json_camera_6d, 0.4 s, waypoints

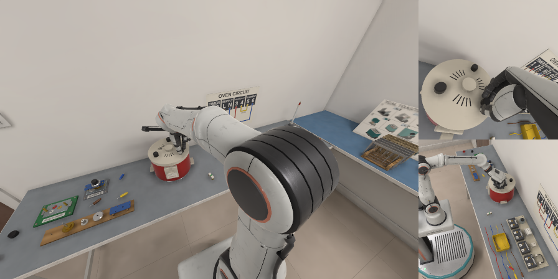R -155 50 762, 2 80 60, 1 -60 80, 17, tips 22 47 178, 34 85 178, 9 85 178, -14 60 79, -31 60 72. Camera 682, 0 -79 -61
{"arm": {"position": [-0.155, 0.050, 0.762], "rotation": [-1.000, 0.005, 0.020, 0.013, -0.597, 0.802], "gripper": 0.017, "thumb": [0.022, 0.047, 0.178], "index": [0.034, 0.085, 0.178], "middle": [0.009, 0.085, 0.178], "ring": [-0.014, 0.060, 0.079], "little": [-0.031, 0.060, 0.072]}}

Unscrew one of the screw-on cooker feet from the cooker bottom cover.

{"arm": {"position": [-0.153, 0.051, 0.762], "rotation": [-0.923, 0.237, -0.304, -0.385, -0.556, 0.737], "gripper": 0.003, "thumb": [0.022, 0.067, 0.172], "index": [0.032, 0.078, 0.176], "middle": [0.009, 0.078, 0.175], "ring": [-0.014, 0.061, 0.079], "little": [-0.030, 0.060, 0.073]}}
